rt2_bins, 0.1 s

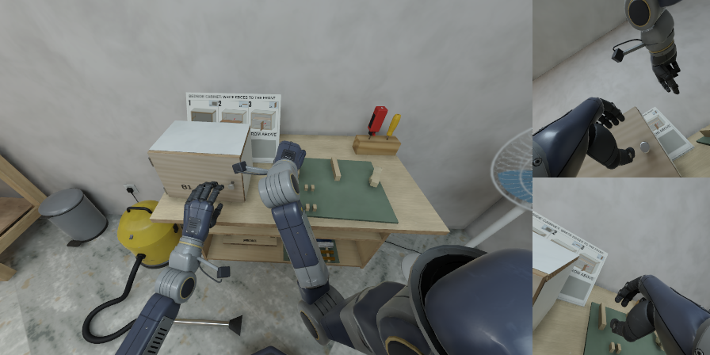R 557 -246 204, 54 -24 -81, 62 -53 58, 29, tips 14 25 124, 24 68 126, 6 69 125, -10 40 66, -22 39 59. L 526 -33 152, 80 -53 -29, -24 16 -96, 50, tips 15 -14 124, 21 -79 125, 4 -79 125, -13 -80 122, -28 -82 109. Base. Head -20 43. Camera 111 -28 598, 69 -25 -68, -34 -94 0

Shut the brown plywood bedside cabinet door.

1 128 128 128 128 128 128 179 128 128 128 128 128 128 128 128 128 128 128 128 128 128 128 128 128 128 128 128 128 122 128 128 128 128 128 128 128 128 128 128 128 128 128 128 128 128 128 128 128 128
